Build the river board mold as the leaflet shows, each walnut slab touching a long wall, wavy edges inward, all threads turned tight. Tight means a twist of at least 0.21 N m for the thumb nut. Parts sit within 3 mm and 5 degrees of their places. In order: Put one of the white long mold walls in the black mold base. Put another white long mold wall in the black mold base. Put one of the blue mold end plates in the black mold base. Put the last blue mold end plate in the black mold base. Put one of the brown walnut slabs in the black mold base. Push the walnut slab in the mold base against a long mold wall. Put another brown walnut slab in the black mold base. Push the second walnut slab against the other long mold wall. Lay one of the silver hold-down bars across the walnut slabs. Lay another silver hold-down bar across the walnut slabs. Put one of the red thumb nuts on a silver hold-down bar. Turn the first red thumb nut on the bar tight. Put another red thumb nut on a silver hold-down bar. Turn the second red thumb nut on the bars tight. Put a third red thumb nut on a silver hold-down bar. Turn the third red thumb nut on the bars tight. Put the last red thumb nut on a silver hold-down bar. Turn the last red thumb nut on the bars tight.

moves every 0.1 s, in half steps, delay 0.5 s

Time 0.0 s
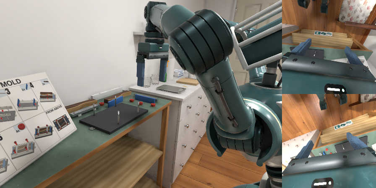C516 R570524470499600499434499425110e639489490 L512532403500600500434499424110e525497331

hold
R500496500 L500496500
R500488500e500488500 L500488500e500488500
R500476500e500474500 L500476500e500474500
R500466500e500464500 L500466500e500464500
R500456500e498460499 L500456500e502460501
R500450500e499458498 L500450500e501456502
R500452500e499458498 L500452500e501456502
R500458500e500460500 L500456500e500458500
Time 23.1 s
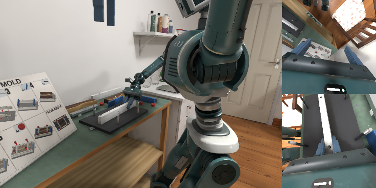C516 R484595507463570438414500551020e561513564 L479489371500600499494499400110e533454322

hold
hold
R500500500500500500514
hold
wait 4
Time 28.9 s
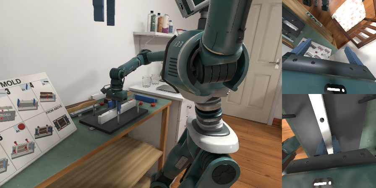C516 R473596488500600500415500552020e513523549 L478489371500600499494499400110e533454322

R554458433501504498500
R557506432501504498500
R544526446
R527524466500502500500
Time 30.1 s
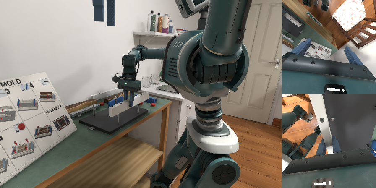C516 R490576467500600500417500556020e502517541 L478489371500600499494499400110e533454322

R488500519
R486502525
R487504523499502498500
R491510514
R496516507
R499520502
R500518500
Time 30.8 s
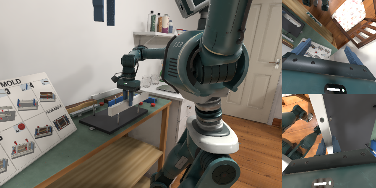C516 R489576469500600500417500555020e504517542 L478489371500600499494499400110e533454322

R500518500
R500516500
hold
R500502500
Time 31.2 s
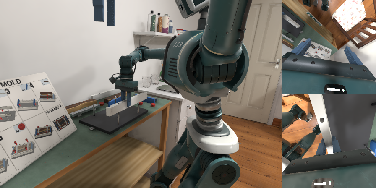C516 R487579473501600499417501556020e506519545 L478489371500600499494499400110e533454322

hold
hold
hold
R500514500
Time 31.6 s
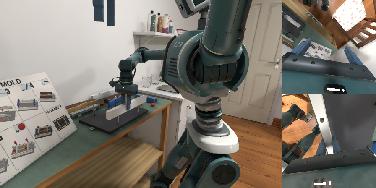C516 R487583473501600499417501556020e506520545 L478489371500600499494499400110e533454322

R501532498
R501544498
R501546498
R501538496
R501526496e495504494
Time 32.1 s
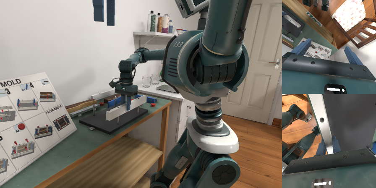C516 R487584473501600499417501556020e506521544 L478489371500600499494499400110e533454322

R501512496e497500497
hold
hold
hold
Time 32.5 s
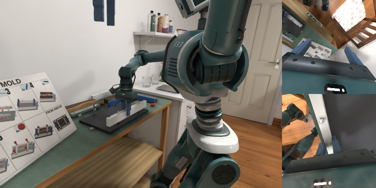C516 R487592473501600499417501556020e507525544 L479489372500600499494499400110e533454322

hold
R500498500500500500500
hold
hold
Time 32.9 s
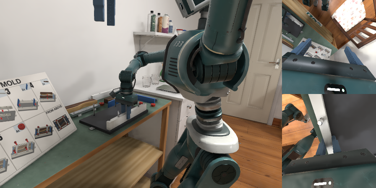C516 R487596473500600500417500556020e506526543 L479489372500600499494499400110e533454322

hold
R500500500500500500514
hold
R500500500
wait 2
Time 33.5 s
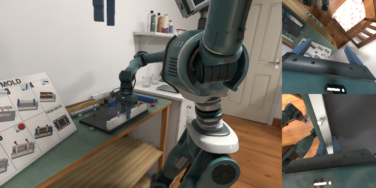C516 R487596473500600500417500556020e506526543 L478489371500600499494499400110e533454322

hold
R501484498
R500464500
R498438514500510500500
R491422535501526502500
R483436570503552505500
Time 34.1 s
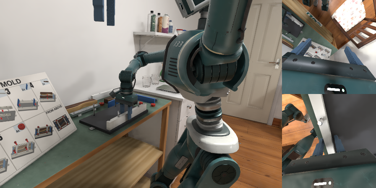C516 R487596473500600500417500556034e506526543 L478489371500600499494499400110e533454322

R475458603504574507500
R472472619503584509500
R471476621503586511497
R471478621502588513500
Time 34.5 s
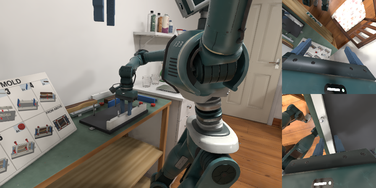C516 R487588474500600500419500559034e507522545 L478489371500600499494499400110e533454322

R469482620500588515500
R469490622497586516500
R471496623497586516500
R471502621495588517500
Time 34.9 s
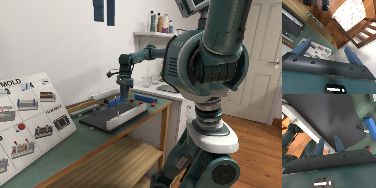C516 R482577494495600503458495591034e523516556 L479489372500600499494499400110e533454322

R471508621492586519500
R471516623492584520500
R471522621492584520500
R470528616489584522500
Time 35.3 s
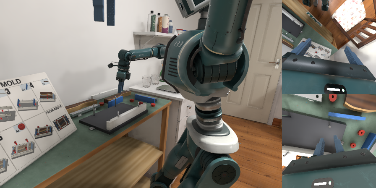C516 R474573524487599508532497595031e544513563 L479489371500600499494499400110e533454322

R470532616487582523497
R472536617487580523500
R472538613486578525500e479504500
R473538602485572522500e471504498
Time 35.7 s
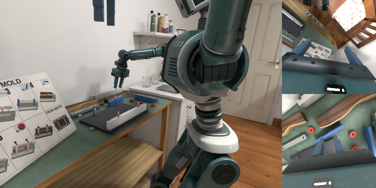C516 R468574548481597512579508561031e550513564 L479489371500600499494499400110e533454322

R476530591485562521500
R481522567491546516500
R487516542495530511500
R492508519496514505500
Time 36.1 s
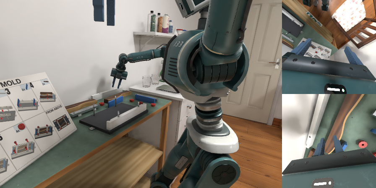C516 R461582577473595518596528493028e548514563 L479489371500600499494499400110e533454322

R497502503499504502500
hold
hold
hold
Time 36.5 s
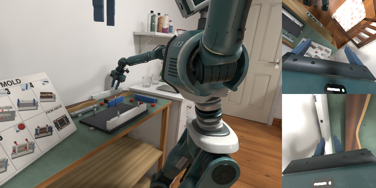C516 R457588595468592521579538452028e542516562 L478489371500600499494499400110e533454322

R492502493500500500503
R483504486500500500505
R480508483
R482512484500502500500
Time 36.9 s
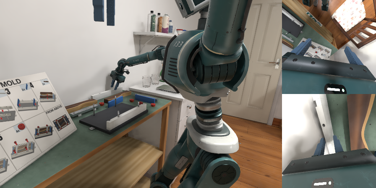C516 R456589596468592522577539449028e542516562 L478489371500600499494499400110e533454322

R485518493
R489524503
R492526506
R494522505
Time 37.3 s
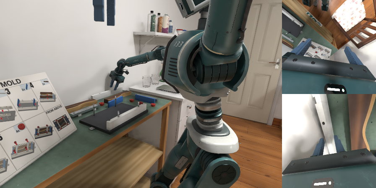C516 R454589595468592522577539449033e540517562 L479489371500600499494499400110e533454322

R495512503
hold
hold
hold
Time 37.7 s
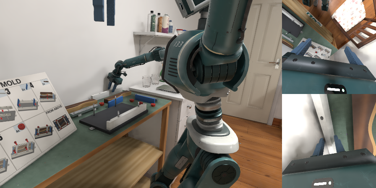C516 R451593594468592522576539448033e537519561 L479489371500600499494499400110e533454322

R500500500500500500467
hold
hold
hold
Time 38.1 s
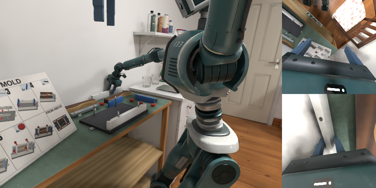C516 R450596594468592522576539448033e535520560 L479489371500600499494499400110e533454322

hold
hold
R502488499
R508466494500498500500
R513434485501494498500
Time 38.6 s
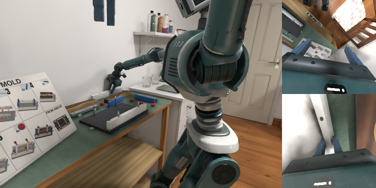C516 R450595594468592522576539448023e535520560 L479489371500600499494499400110e533454322

R518408468502486494500
R520402441505470489500
R520408420508454481500
R519422403509440478500
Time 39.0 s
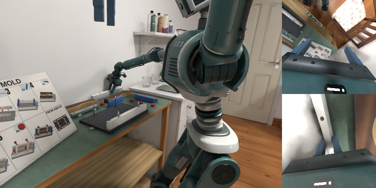C516 R451594594468592522576539448019e537518561 L478489371500600499494499400110e533454322

R518432393510430476500
R518436388508426473500
R518436386506426475500
R518438386503424476500e474484496 Le498500499
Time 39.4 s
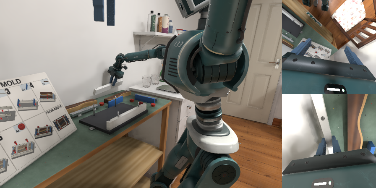C516 R455575584471594520586535463019e545513563 L479489371500600499494499400110e533454322

R518438386501422477500e464482493
R518438386500422479500e457480489
R516446386498420480500
R509468390497412482500
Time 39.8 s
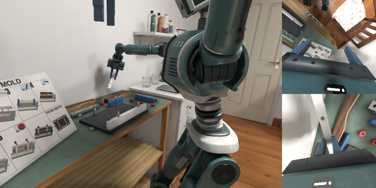C516 R459562564479597515598520508019e545512563 L479489371500600499494499400110e533454322

R499494395498406485500
R490522409499408489500
R484542424498414493500
R480552437499422498500
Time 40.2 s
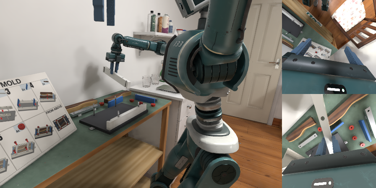C516 R464547537490599507574503567019e535507561 L478489371500600499494499400110e532455322

R479554445499426498500
R480556448499428498500
R479556445499428498500
R479554447501428498500e458516473
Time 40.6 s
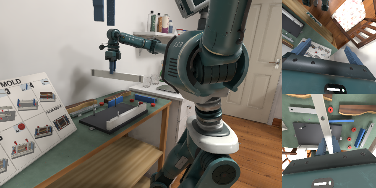C516 R463548515498600502513498599019e523508556 L478489371500600499494499400110e532455322

R480552450501430498500e459512471
R485542460498444499500
R490528472498462499500
R494512486500480500500
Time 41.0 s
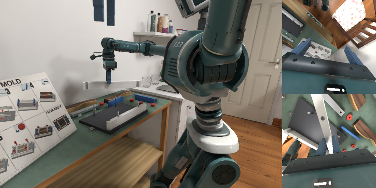C516 R459559504499600501463499593019e516511552 L478489371500600499494499400110e532455322

R499502496
hold
hold
hold
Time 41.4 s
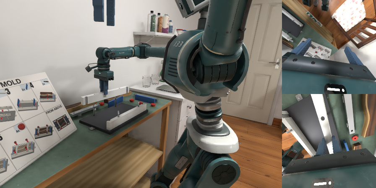C516 R455572493500600500421500561019e507515545 L478489371500600499494499400110e532454322

hold
hold
R494496513
R489496524
R489502522501500498500
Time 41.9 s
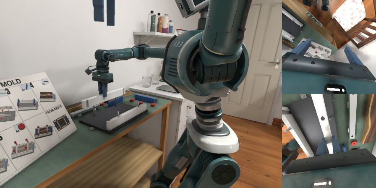C516 R454573492500600500417500556019e506515545 L478489371500600499494499400110e532454322

R493510517502500499500
R498518508
R499520502
R500520500
R500518500
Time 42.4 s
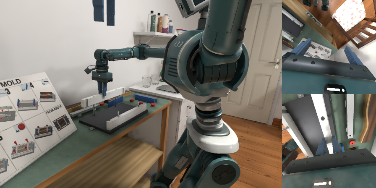C516 R453573496501600500417501556019e507515546 L478489372500600499494499400110e532454322

R500510500
hold
hold
R501516498
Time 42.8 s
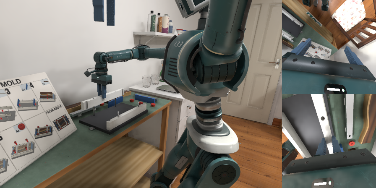C516 R452577497501600501417500556019e507517546 L478489371500600499494499400110e532454322

R500532500
R498544499
R498546499
R499538498
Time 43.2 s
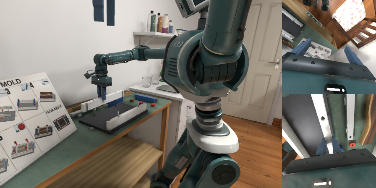C516 R452579497501600501417500556019e507518546 L478489371500600499494499400110e532454322

R499526498
R499512498
hold
hold
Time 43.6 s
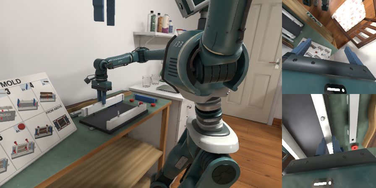C516 R452588497501600501417500556019e507521545 L479489372500600499494499400110e532454322

R500500500
hold
hold
hold
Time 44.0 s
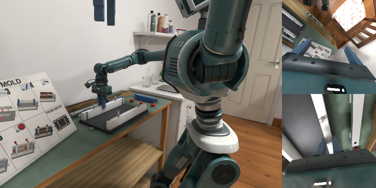C516 R452591497500600501417500557019e507523544 L479489371500600499494499400110e532454322

R500498500
hold
hold
hold
R500498500500500500514
R500500500
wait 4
R498486499
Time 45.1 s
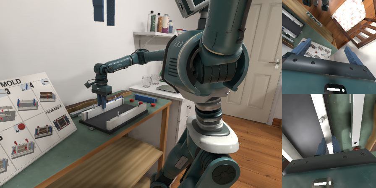C516 R452591497500600501417500556024e507523544 L478489371500600499494499400110e532454322

R498468499
R506442506500504500500
R517422520500514500500
R538430547500530500500
R560448571500546500497
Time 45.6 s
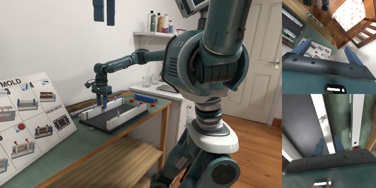C516 R452591497501600501417500556033e507522544 L478489371500600499494499400110e532454322

R571462582500554500500
R574470587500558500500
R574482587499558498500
R575494588499558498500
